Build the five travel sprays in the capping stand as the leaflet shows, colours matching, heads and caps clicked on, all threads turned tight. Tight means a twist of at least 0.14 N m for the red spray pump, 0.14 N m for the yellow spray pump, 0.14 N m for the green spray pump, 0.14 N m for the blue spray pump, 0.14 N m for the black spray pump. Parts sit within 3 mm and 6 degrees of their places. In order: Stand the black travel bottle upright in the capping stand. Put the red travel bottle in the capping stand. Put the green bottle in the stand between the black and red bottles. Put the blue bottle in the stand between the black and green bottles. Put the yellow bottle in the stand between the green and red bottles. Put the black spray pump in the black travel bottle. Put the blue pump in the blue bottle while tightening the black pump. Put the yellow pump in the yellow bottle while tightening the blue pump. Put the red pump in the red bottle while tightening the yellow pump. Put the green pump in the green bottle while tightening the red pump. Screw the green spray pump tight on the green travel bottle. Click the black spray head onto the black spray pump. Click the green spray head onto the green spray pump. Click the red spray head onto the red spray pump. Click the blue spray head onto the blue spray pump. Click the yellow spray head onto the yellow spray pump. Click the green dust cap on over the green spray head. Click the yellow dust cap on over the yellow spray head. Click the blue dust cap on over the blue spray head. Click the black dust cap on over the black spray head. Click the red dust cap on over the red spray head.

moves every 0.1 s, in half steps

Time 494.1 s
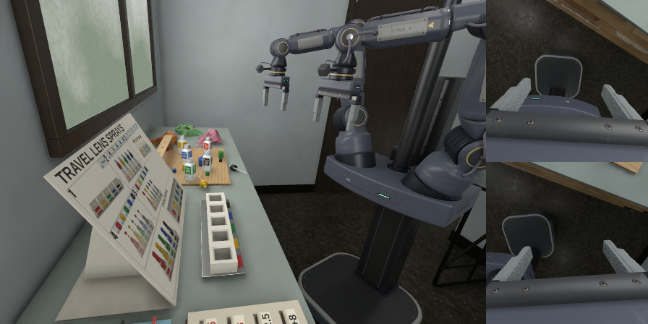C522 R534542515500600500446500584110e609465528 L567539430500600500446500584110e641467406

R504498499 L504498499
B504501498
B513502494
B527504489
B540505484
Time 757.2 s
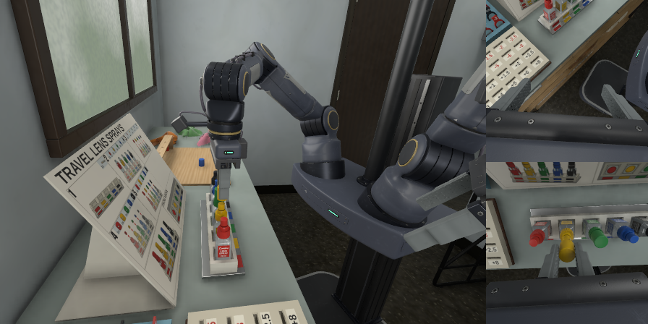C522 R491568367500600500478500598023e509499443 L561547320455581538564500577110e624465358

R501498504
hold
R499498506
hold
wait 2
R500512502
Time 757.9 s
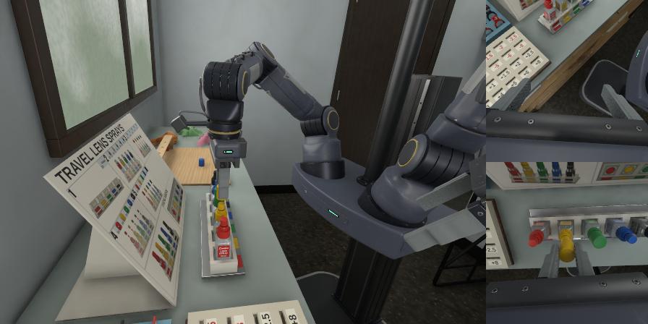C522 R491568367500600500478500598023e508499444 L561547320455581538564500577110e624465358

R500524498
R500530500e489518495
R502526500
R502526502
R502524502
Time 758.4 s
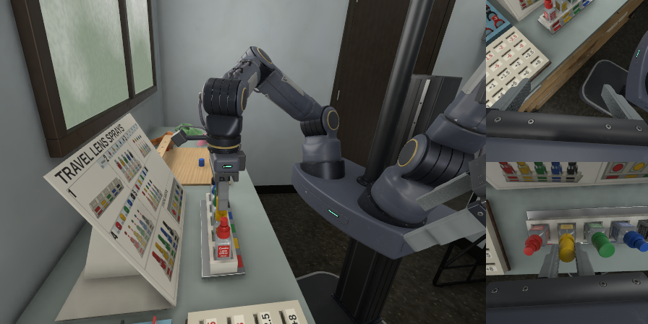C522 R491575367500600500478500598023e507502443 L561547320455581538564500577110e624465358

R500524502
R500522502
R501518504
hold
hold
hold
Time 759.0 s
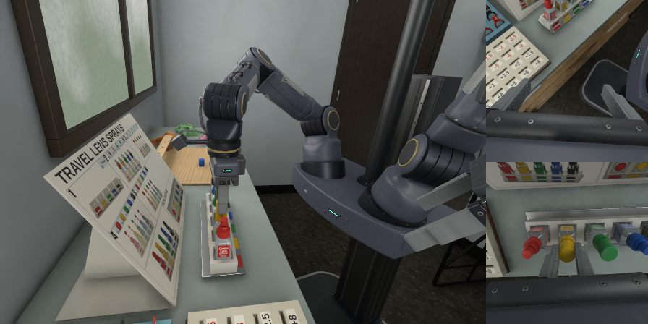C522 R491577367500600500478500598023e506503442 L561547320455581538564500577110e624465358

hold
R502510504
R501502504
R501494504
R502488504
R502488504
hold
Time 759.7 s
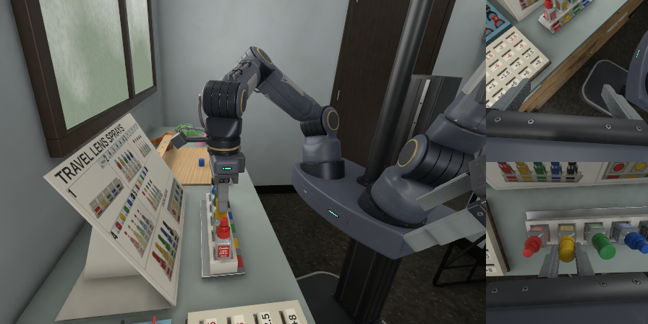C522 R491575367500600500478500598023e507502443 L560547320455581538564500577110e624465358

hold
hold
R502502502
R502506502500500500513
hold
hold
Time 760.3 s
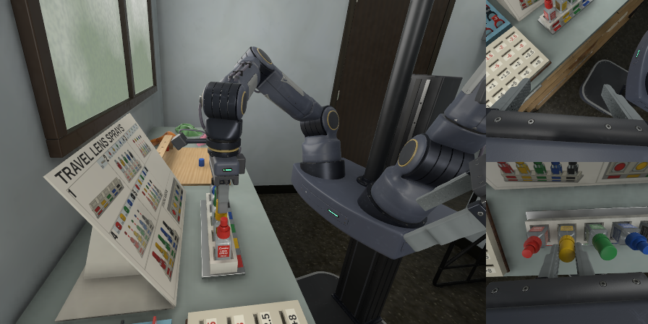C522 R491576367500600500478500598023e507502442 L561547320455581538564500577110e624465358

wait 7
R500500502
hold
hold
hold
R501470506
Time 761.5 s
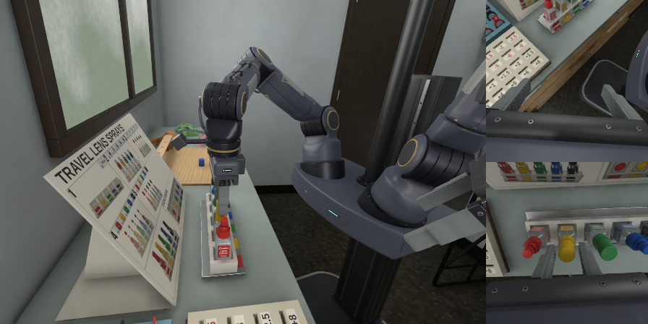C522 R491576367500600500478500598036e507502442 L561547320455581538564500577110e624465358

R498446516
R489444554e500470550
R480462595e493466586
R469480623500500500500e496466607
R468492629500498500500e502468611
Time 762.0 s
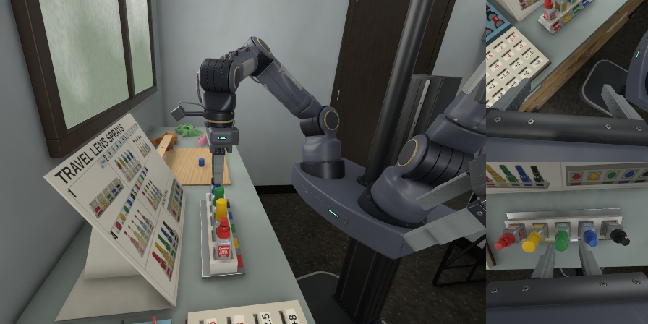C522 R485566387500600500478500598036e507494459 L560547320455581538564500577110e624465358

R469498633e510472608
R469498633e519474604
R469500635e527476599
R469500633e532480591
R467498635e537482586
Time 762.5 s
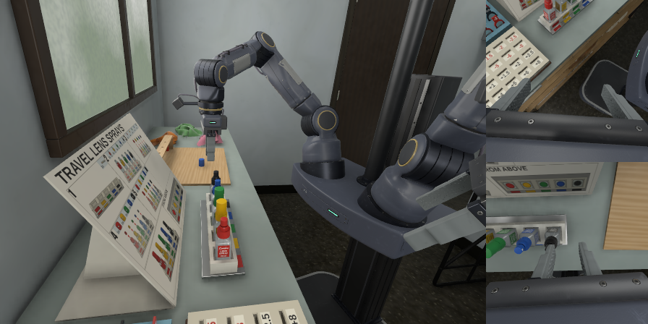C522 R477566421500600499478501597036e512487486 L560547320455581538564500577110e624465358

R467498635502498500500e542484577
R469498633e543484569
R469500633e542488561
R469500635e541490553
R469500633e538494546
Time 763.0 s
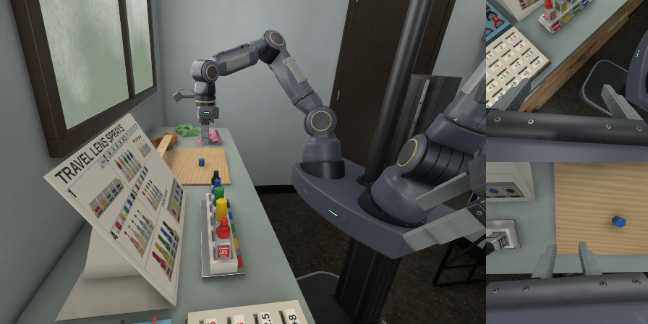C522 R468566456500600500477500597036e524484503 L560547320455581538564500577110e624465358

R468502631e531498540
R470510629500498500500e523504537
R475526606e508512531
R480544583
R488556550
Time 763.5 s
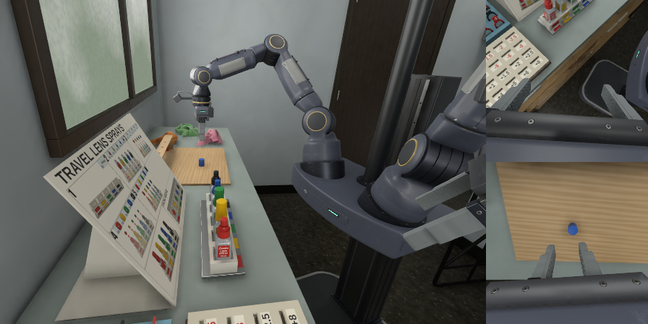C522 R461573483500600499476501597036e528485513 L560547320455581538564500577110e624465358

R495558525
R501552508
R502542502
R502522500
R502506500
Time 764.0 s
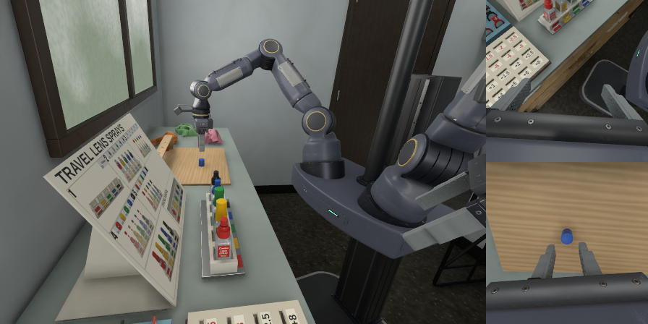C522 R460584485500600500476500597036e524490514 L560547320455581538564500577110e624465358

hold
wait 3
R502498498
hold
hold
hold
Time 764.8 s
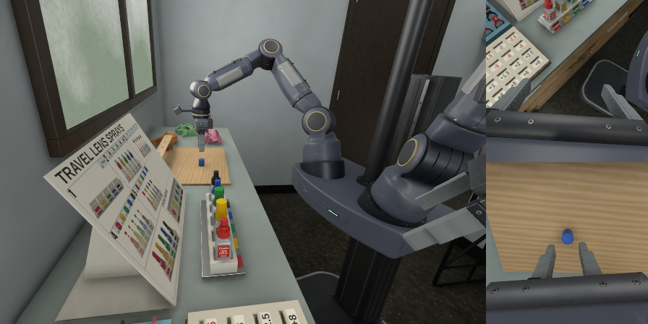C522 R460583484500600500476500597036e524490514 L560547320455581538564500577110e624465358

R504522501
R504546501
R504562501
R502556502502500502500e479528509
R502546502
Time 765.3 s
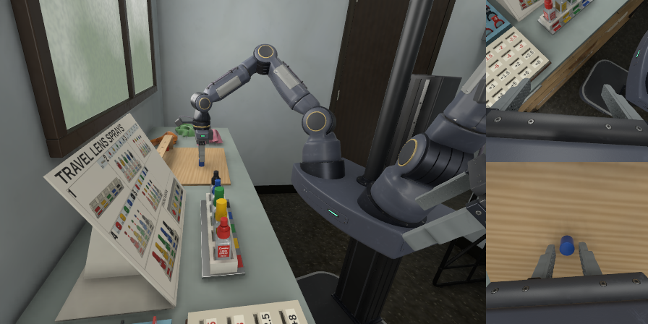C522 R461596485500600501476500597036e520494515 L560547320455581538564500577110e624465358

R502530500
R502514500
hold
hold
R502498502500500500478
hold
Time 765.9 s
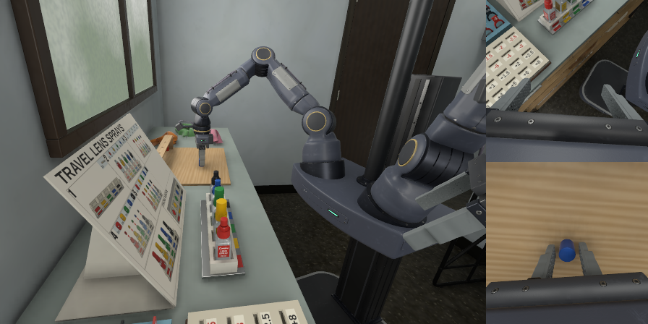C522 R461599485500600501476499597036e518497516 L560547320455581538564500577110e624465358

hold
hold
hold
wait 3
R502470500
R501440496
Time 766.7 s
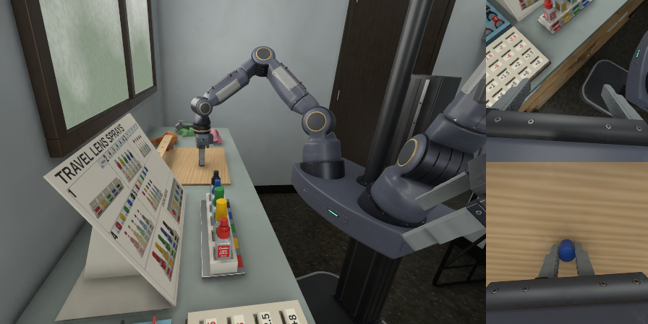C522 R461597485500600501476499597023e519496516 L560547320455581538564500577110e624465358

R506418481
R513418460
R525432424500498500500
R532448389e500478466
R536460374500498500500e487488463
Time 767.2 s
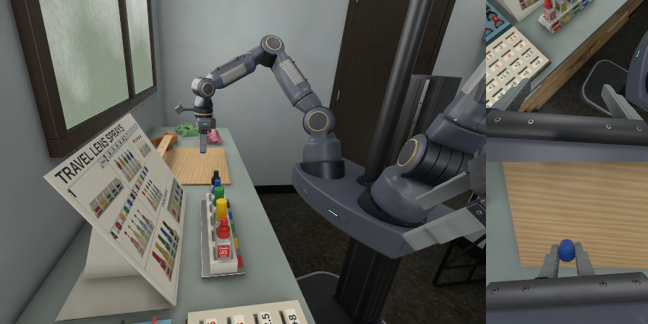C522 R465579470499600501475499597023e524487509 L560547320455581538564500577110e624465358

R538462370
R538464372498498500500
R538462370498496498500
R536462374
R536462372e466506438
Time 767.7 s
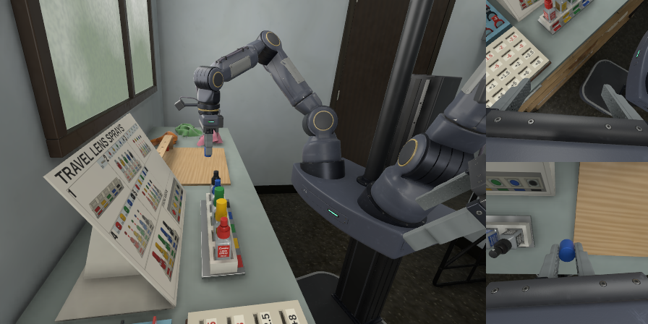C522 R474570436500600500473500596023e518485496 L560547320455581538564500577110e624465358

R536464374500498500500e467510434
R536464374e470512425
R537464378e474512421
R533472391498498500500
R527494410
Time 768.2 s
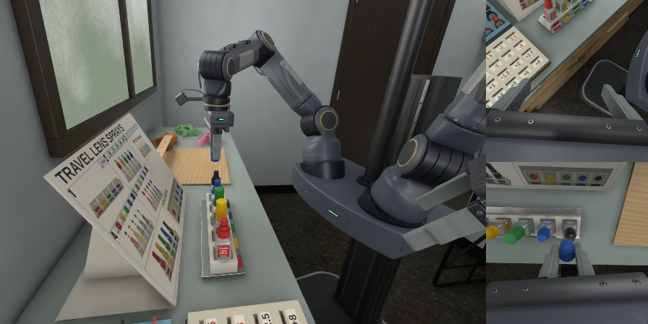C522 R483561405500600501472499596023e511488476 L560547320455581538564500577110e624465358

R518520437
R510536466
R504536487
R504524498
R502508502
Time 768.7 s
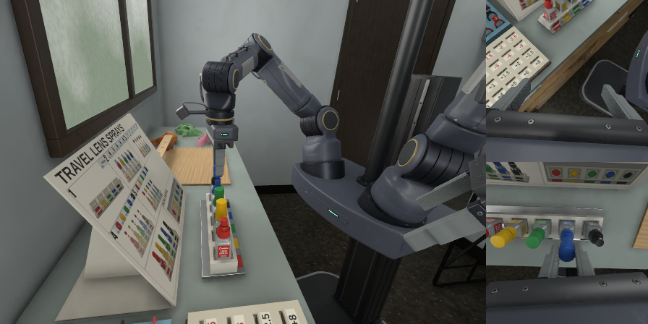C522 R486568395500600500471500596023e508491469 L560547320455581538564500577110e624465358

hold
hold
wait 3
R501500504
hold
hold
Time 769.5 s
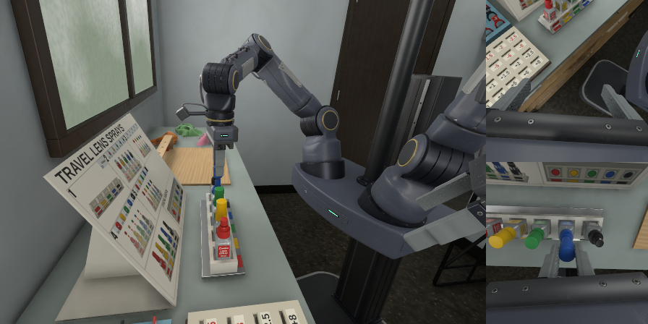C522 R486568396500600500471500596023e508491469 L560547320455581538564500577110e624465358

hold
R502510500
R502522500
R502528500
R500524502
R502524502e490514499
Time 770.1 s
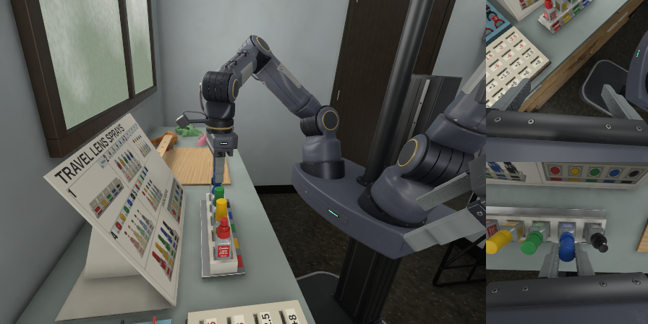C522 R486573396500600500471500596023e507492468 L560547320455581538564500577110e624465358

R502524502e488514500
R502524502
R500520502
R500518502
hold
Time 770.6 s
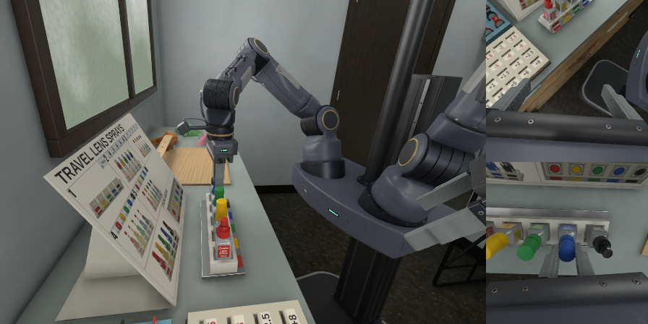C522 R486577395500600500471500596023e505494468 L561547320455581538564500577110e624465358

hold
R502516504
hold
hold
R502508504
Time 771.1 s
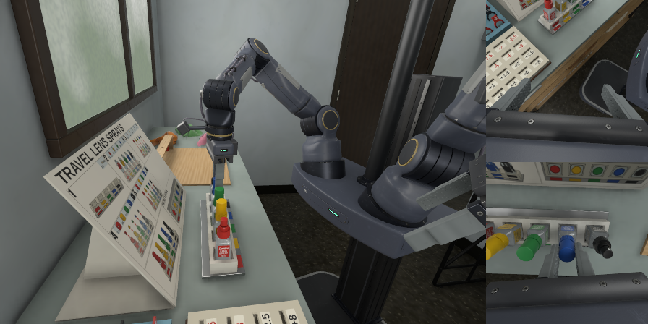C522 R486577395499600500471500596023e505494468 L561547320455581538564500577110e624465358

R501500504
R502494502
R502488502
R502486502
hold
